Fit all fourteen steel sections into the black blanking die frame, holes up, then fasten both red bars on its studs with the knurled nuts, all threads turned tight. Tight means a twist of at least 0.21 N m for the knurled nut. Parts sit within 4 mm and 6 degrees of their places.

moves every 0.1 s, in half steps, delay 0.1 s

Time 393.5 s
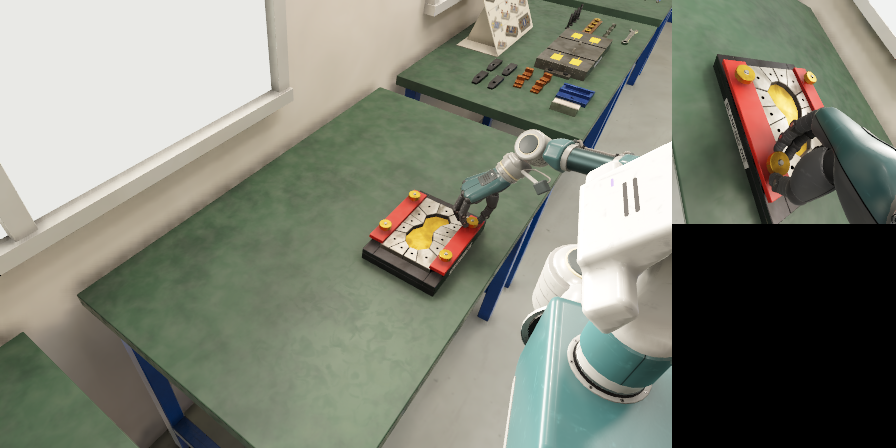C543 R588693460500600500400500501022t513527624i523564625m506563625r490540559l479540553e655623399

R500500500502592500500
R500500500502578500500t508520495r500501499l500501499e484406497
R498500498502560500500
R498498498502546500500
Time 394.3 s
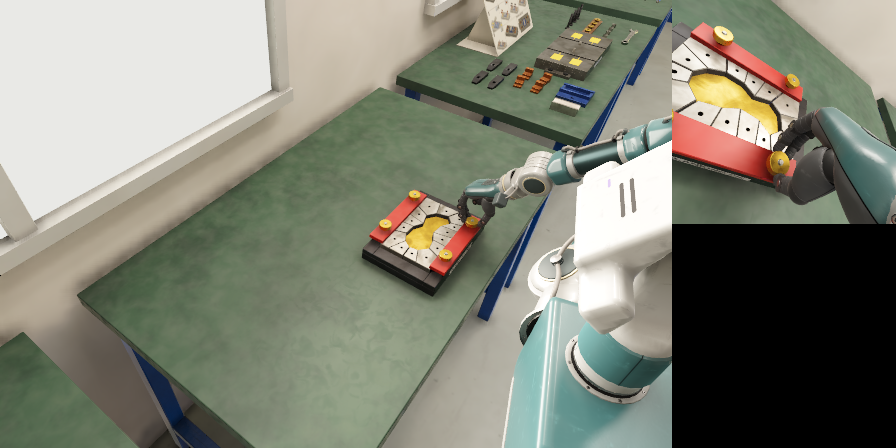C543 R588693460499600500435499576020t508528624i524564625m506563625r490542556l478542551e647589398

R498502496500544500500t516519495
R498502496498564500500
R498500496500588500500t517519494m500490496
R498500500500604500500
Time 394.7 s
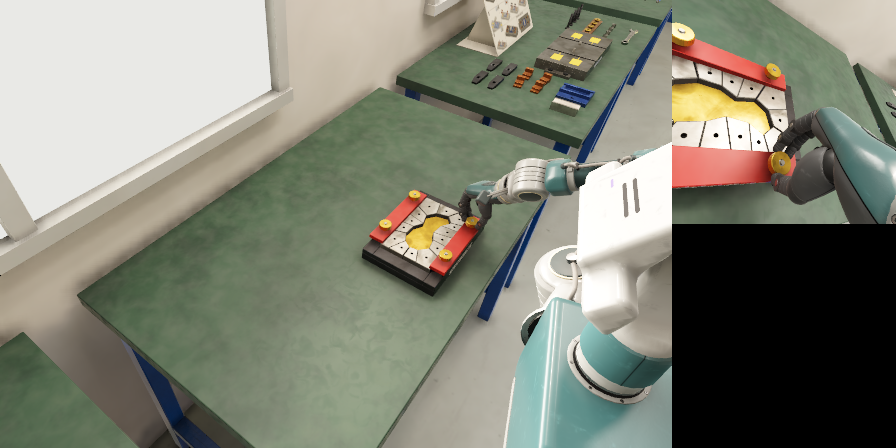C543 R588693459499600500464500593021t512528624i524563625m506565626r490543556l478542551e656603393

R500500502500610500500t510519494i498492497m499486494
R506500500500612498500t501515496i498494498m499485494
R508500496498612498500t495509498m499484493
R508500494498608498500t495508498i500498500m500489496
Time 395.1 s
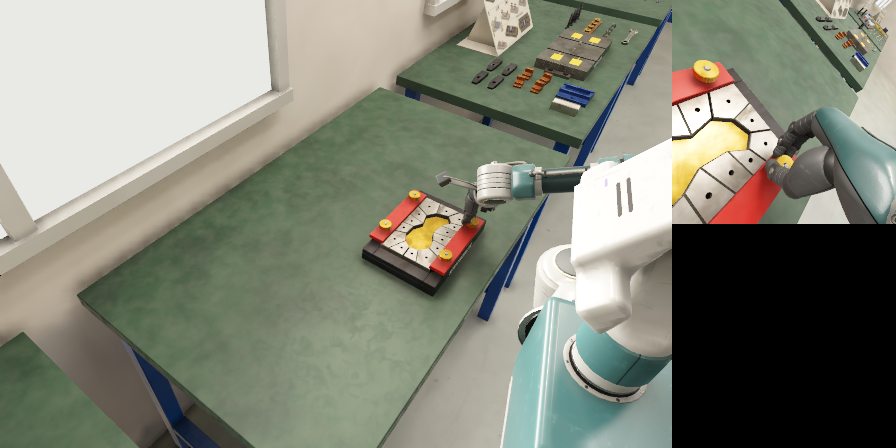C543 R586693461498600501538499593008t525538622i522557623m506565626r490543556l478542551e652615403

R509500489498588498500t494503499i501503501m500493497r500500502l501499501
R511500485498560496500t493493501i501511502m499500499r500499504l501499504
R511500483496532498500t493484502i501516502m499506499r500498508l500499505
Rt491484502i501513502m499507500r500499505l500499504
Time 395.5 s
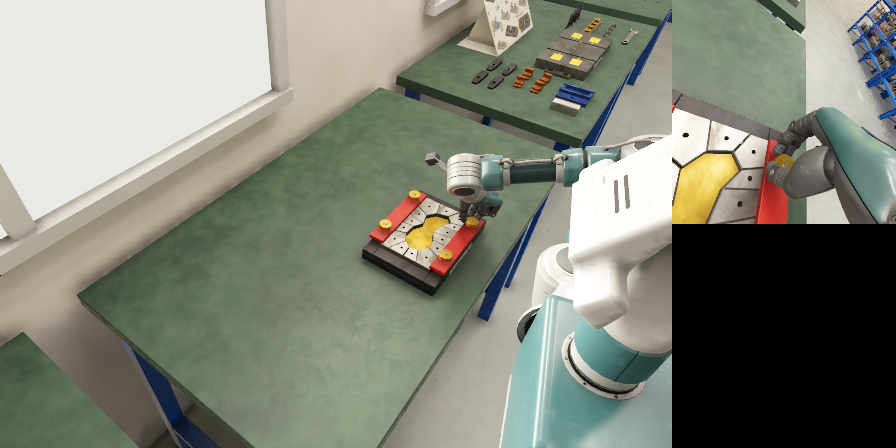C543 R587693461499600502580500560016t524534623i523563624m507567625r490542559l479541554e642619414

Rt490487501i500507501m500506500
Ri500502500m500502500r500500502l500500502
Rt500499500l500500502
Rt502502500r500500502
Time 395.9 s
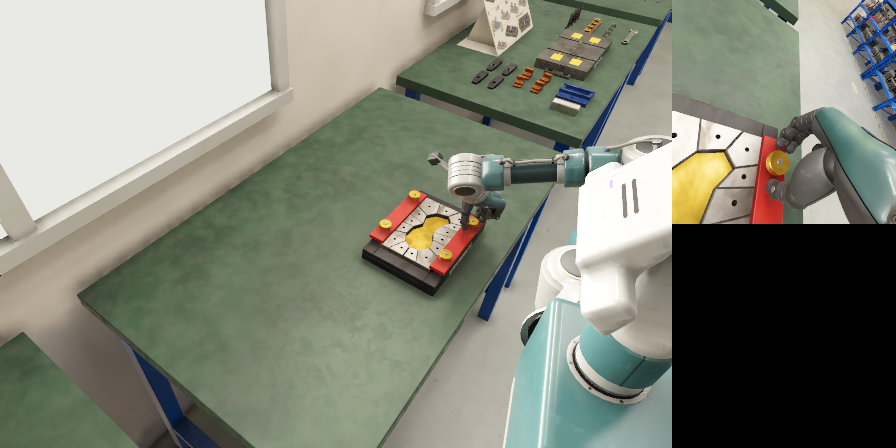C543 R589693459499600501582500558040t513518624i524573626m506573625r490541564l478540558e642620415

R498500498
R496500500r500499501l501499501
hold
hold
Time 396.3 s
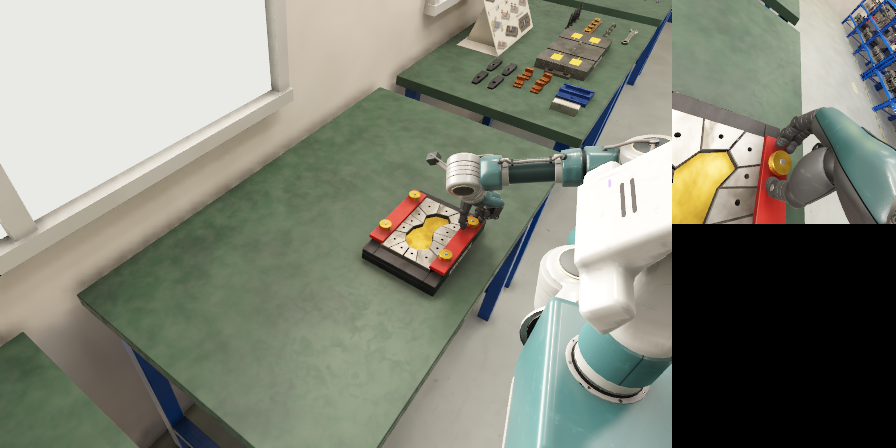C543 R588693460499600500581501558038t515520624i524573625m506573625r490540566l479539559e641620415

hold
R500498494500484500500e507506492
R498498494500464498500
R500498494500432500500
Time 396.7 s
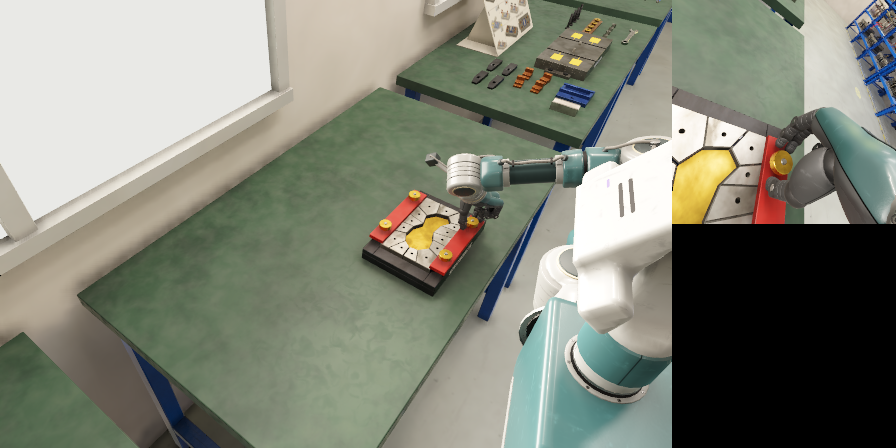C543 R588693460499600500577500564037t515520624i524573625m506573625r490540566l479539559e642620415

R500498496500404500500
R502498496500390500500e565466422
R502498496500386500500
R502500498500386502500
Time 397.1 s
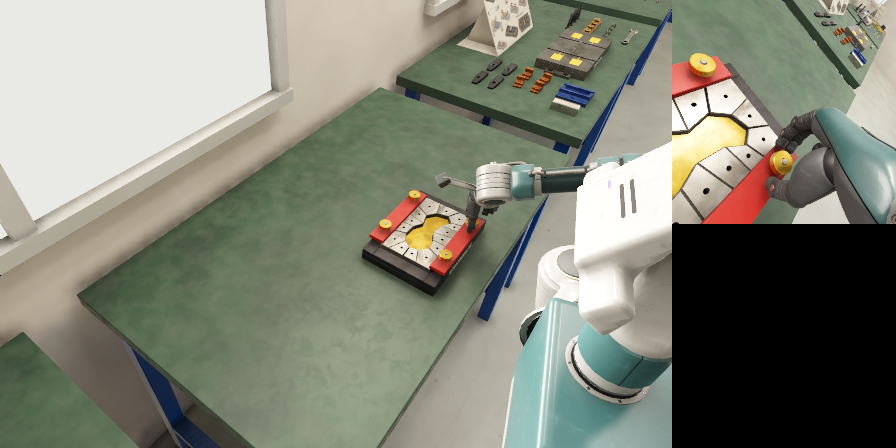C543 R588693459500600500521500598037t515520624i524573625m506573625r490540566l479539559e652615404

R502500498500388502500
R502498500500408502500
R500496500502428502500e465418510
R498498500500448502500e455426523
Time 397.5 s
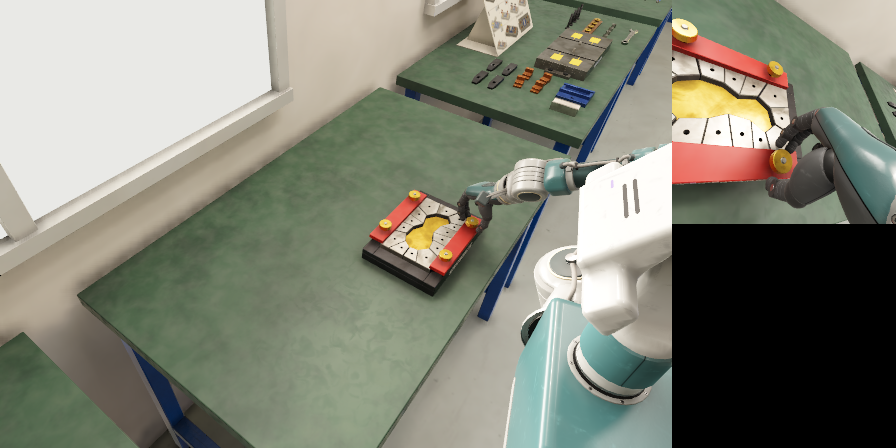C543 R588693459500600499451501587037t515520624i524573625m506573625r490540566l479539559e655602394

R498498500500462502500e461448522
R498498502502472502500
R498500502502470500500
R498502498500462500500e551592481
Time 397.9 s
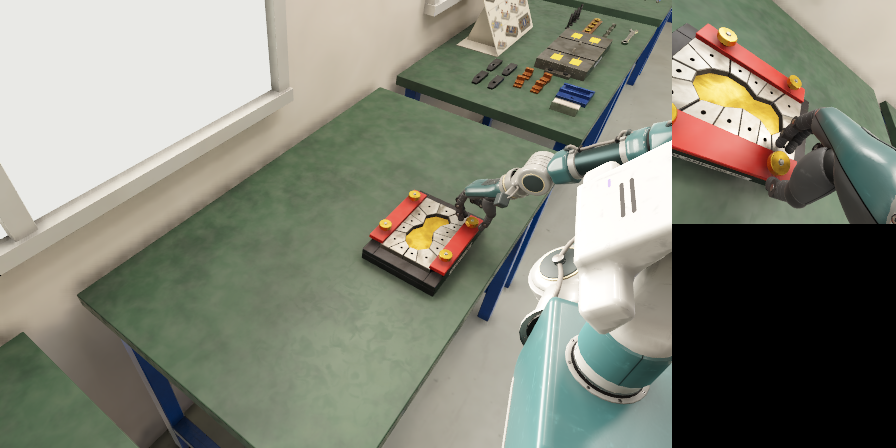C543 R588693460500600500430499571037t515520624i524573625m506573625r490540566l479539559e649591397

R498500494498454500500
R498498496500450500500
R496500498500436500500
R496500498500414500500i500499500
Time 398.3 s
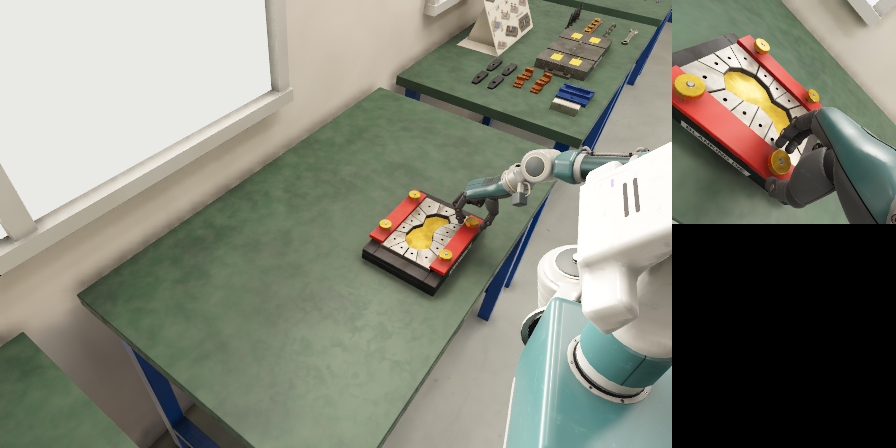C543 R588693459500600500411500545037t515520624i524573625m506573625r490540566l479539559e658609393

R494498498500414500500t500505500i500495500m500495500
R494498500500436500500i500495500
R494500498500464500500t500505500i500495500m500495500
Rt500499500i500495500m500495500
